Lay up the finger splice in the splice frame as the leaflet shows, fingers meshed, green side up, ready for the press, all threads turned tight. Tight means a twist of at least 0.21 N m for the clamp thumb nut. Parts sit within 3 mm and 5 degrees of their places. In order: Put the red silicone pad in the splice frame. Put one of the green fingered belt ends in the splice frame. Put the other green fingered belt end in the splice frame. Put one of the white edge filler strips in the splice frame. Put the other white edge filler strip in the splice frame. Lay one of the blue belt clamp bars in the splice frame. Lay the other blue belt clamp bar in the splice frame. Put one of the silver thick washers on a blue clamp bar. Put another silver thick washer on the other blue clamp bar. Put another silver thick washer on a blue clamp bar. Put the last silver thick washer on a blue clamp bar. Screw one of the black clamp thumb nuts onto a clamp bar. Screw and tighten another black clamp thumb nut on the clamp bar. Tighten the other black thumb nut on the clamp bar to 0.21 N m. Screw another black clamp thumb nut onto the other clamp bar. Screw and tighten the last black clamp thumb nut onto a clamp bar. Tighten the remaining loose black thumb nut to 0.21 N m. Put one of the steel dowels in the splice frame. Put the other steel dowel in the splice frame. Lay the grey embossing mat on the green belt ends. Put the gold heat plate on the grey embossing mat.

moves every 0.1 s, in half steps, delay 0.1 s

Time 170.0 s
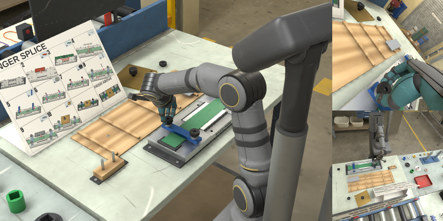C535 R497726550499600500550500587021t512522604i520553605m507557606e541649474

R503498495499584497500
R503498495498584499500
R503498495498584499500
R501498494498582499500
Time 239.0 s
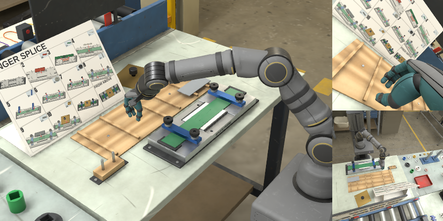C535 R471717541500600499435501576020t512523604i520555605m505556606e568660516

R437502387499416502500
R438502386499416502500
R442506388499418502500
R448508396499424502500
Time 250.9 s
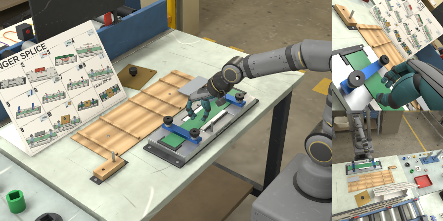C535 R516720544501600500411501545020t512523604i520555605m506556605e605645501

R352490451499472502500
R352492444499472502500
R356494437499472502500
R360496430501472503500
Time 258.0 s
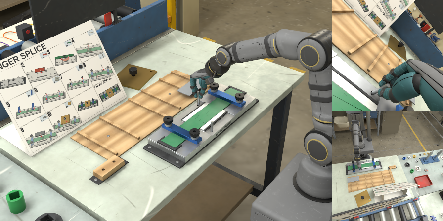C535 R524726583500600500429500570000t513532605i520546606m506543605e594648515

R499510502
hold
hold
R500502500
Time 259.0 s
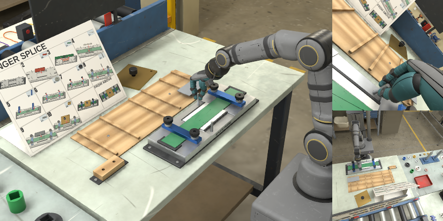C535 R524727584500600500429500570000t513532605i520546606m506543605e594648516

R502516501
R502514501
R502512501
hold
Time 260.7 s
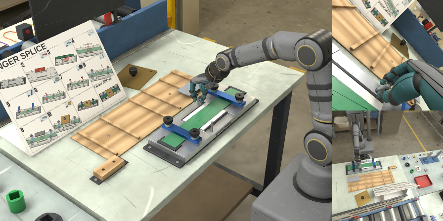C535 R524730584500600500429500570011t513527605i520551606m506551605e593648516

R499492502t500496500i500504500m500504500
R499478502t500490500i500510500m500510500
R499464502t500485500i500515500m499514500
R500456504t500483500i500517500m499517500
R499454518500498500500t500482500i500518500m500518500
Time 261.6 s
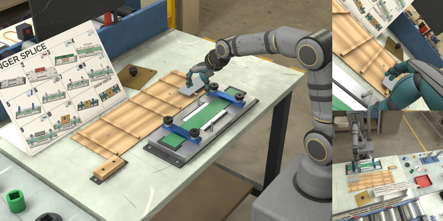C535 R523721589500600500427500569066t513500605i520579606m505578606e593649518

R483506637500482500500
R486522620500484500500
R489538596502486501500
R492548563
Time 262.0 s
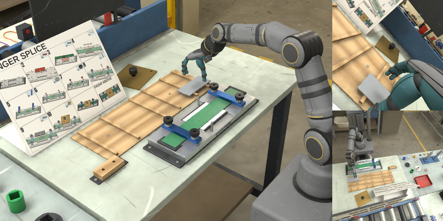C535 R521722611501600499421501561068t513499605i520579605m505579605e587659536

R494550536
R499542518
hold
R501512503500500500500
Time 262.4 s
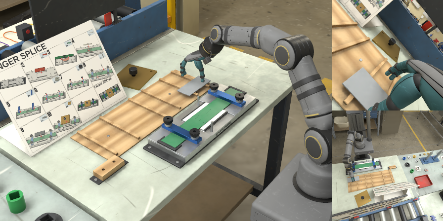C535 R520728617500600500419500559068t513499605i520579605m505579605e585663541

hold
hold
hold
R502506501500504500500
R505514503500508500500
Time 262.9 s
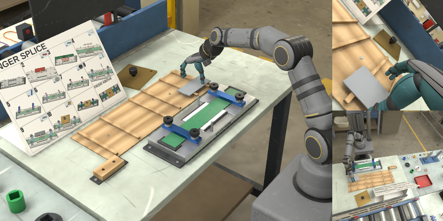C535 R520730617500600500419500559068t513499605i520579605m505579605e585664541

R508526502500510500500
R508534502500510500500t500501500i500496500m500497500
R504536500t500503500i500494500m500495500
R502532501i500494500
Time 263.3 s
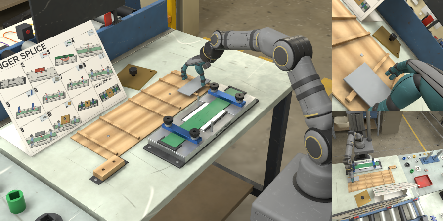C535 R521733618500600500422500562068t513499605i520579605m505579605e585664541

R500522500t500503500i500494500m500495500
Rt500503499i500494500m500495499
Ri500494500m500495499
Rt500503500i500499500m500495500
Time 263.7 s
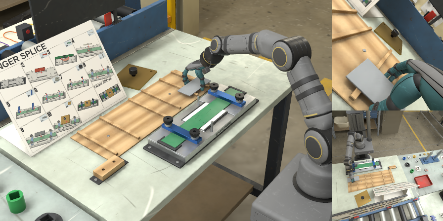C535 R521737618500600500423500563056t513503605i520570605m505571605e584665542

Rt500499500m500495500
Rt500504500i500499500m500500501
R502498501t500509500i500497500m500499500
R502486501t500511500i500496500
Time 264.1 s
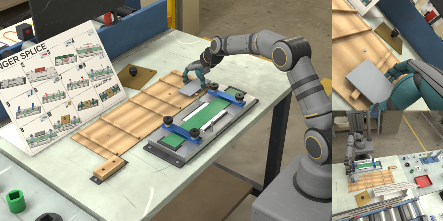C535 R521738618500600500423500563055t513502604i520570605m505570605e585665542

R500468500i500495500m500496499
R501444491t500508500
R502426480
R506422459501500498500
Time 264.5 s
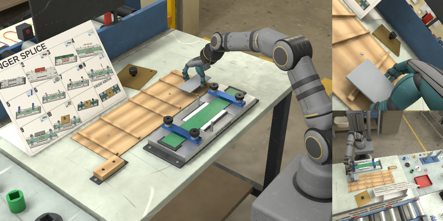C535 R521732617500600500423500563053t513504604i520570605m505570605e585664541

R509428438
R512446407504500498500
R517464382504500498500
R518480361505500496500
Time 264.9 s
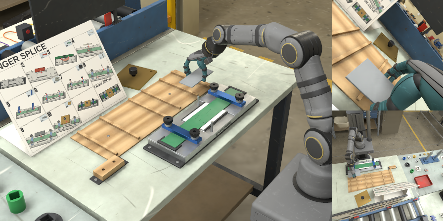C535 R523721604501600502423500563053t513504604i520569605m505570605e589654528

R521492352503500495500
R522504347503500495500
R520514351503500495500
R518524369503500495500
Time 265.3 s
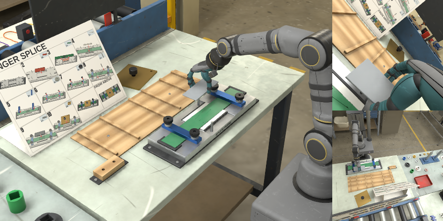C535 R525721581503600505423500564053t513504604i520569605m505570605e597647512

R516532393
R510536429t501508501i499495500
R506534459
R501526482
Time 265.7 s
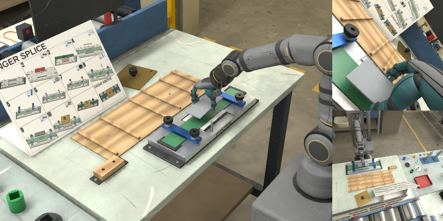C535 R527725567505600506423500564053t513504605i520569605m505570605e602645505

hold
hold
hold
R500500500
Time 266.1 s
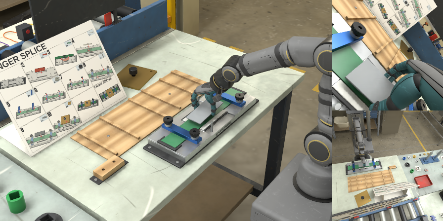C535 R527728566505600505423501564053t513504605i520569605m505570605e601645505

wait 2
R499506502
R499512502
R499516502
R500518500
hold
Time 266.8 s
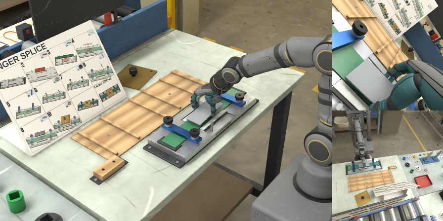C535 R527729566505600505423501564053t513504605i520569605m505570605e601645506

Rt501507500i500497500m500497500
Rt500502500i500499500m500499500
Rt500499500i500501500m500501500
R501500503t500499500i500501500m500501500
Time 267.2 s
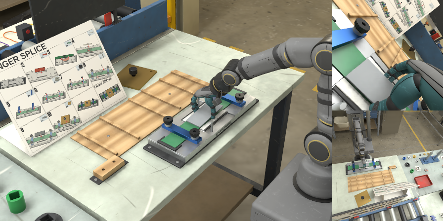C535 R527731566505600505423501564054t513503605i520570606m505570605e600646506

Rt500498500i500502500m500502500
Rt500498500i500502500m500502500
Rm500502500
Ri500505500m500505500
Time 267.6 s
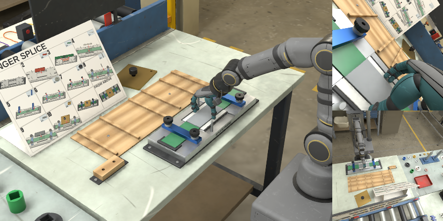C535 R527731566505600505423501564059t513501605i520572606m505572605e600646506

Rt500501500
Rt500502500
hold
hold
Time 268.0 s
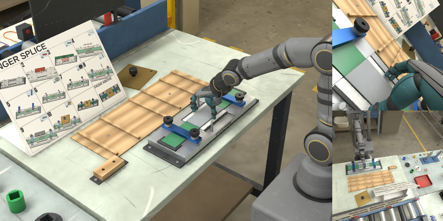C535 R527731566505600505423501564062t513502605i520576606m505576605e600646506

R500490500
R500476500
R499454502
R499438502
R502440501
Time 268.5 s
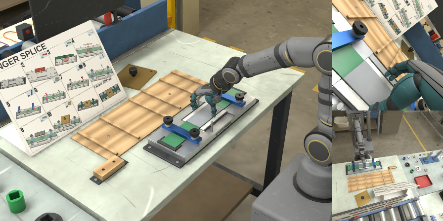C535 R527727566505600505423500564062t513502605i520576606m505577605e602645504

R502450501
R500470500
R499484502
hold
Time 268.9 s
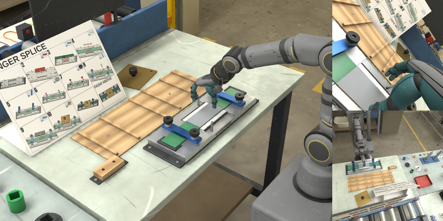C535 R527719566505600505423500564062t513502605i520576606m505577605e604645503

hold
hold
B503498500
B512492500
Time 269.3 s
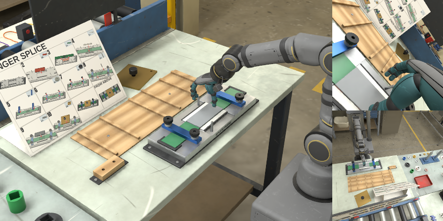C535 R527719566505600505423500564062t513502605i520576606m505577605e604645503

B524485500
B536477500
B545472500
B549469500
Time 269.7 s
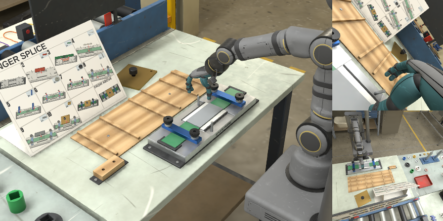C535 R523719579505600505423500564062t513502605i520576606m505577605e601645513

B550469499
B547471499
B540475500
R501498498 B529481500
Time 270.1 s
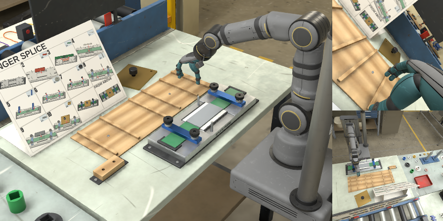C535 R514719604505600505423501564062t513502605i520576606m505577605e591645541

B517489500
hold
hold
hold
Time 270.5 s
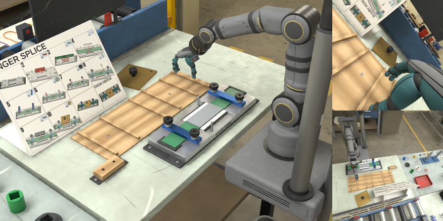C535 R513719609505600505423501564062t513502605i520576606m505577605e590645546

hold
hold
R489500510t500504500i500496500m500495500
R475500518
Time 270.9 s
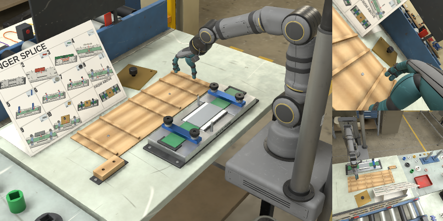C535 R513719609505600505423501564061t513503605i520576606m505576605e590645546

R450502537499500502500i500496500m500495500
R423504554496500502500t499504500i500496500m500495500
R402506570495500504500i500496500
R390508579t500504500i500496500
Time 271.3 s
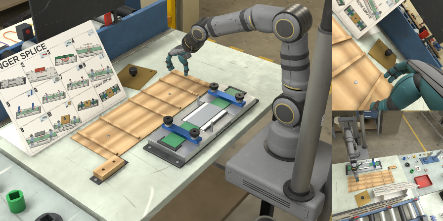C535 R505719615505600504423501564051t513507605i520571606m505570605e584646551

R384508584497500505500t500501500i500499500
R380508587497500505500t500505500i500498500m500497500
R380510587497500505500t500500499i500499500m500499500
R382514583497500505500t500504500i500497500m500498500
